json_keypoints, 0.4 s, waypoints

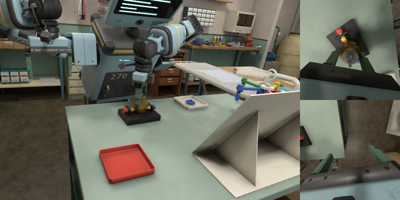R 357 -428 190, 0 0 -100, 0 -100 0, 110. L 436 -109 82, 0 0 -100, -65 76 0, 58. Base. Camera 1120 -550 411, -75 54 -37, 55 83 10
{"right": {"points": [356.6, -427.8, 309.7, 356.6, -362.8, 189.7, 356.6, -492.8, 189.7]}, "left": {"points": [436.3, -109.2, 202.4, 410.8, -79.4, 82.5, 461.3, -138.7, 82.3]}, "base": [0.0, 0.0, 0.000]}

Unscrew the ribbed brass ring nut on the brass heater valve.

{"right": {"points": [356.4, -427.6, 309.8, 356.5, -362.7, 189.8, 356.5, -492.7, 189.9]}, "left": {"points": [435.6, -109.8, 202.4, 402.0, -101.8, 82.5, 468.6, -115.7, 82.2]}, "base": [0.2, -0.4, 0.000]}
